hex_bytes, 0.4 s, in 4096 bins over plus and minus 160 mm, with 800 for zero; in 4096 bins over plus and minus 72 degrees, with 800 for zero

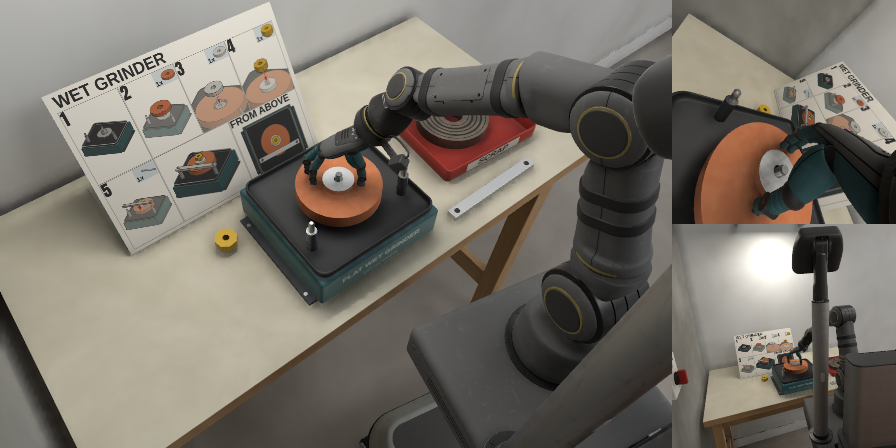R 14 750 631, 1 100 0, -99 1 12, 69, tips 13 0 105, 20 79 106, 5 83 105. Base. Camera 881, 1 81 58, 100 -2 0

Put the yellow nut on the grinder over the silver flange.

8448AD6A68007FF7F94A27FF8448008017CA80080077C800800800800
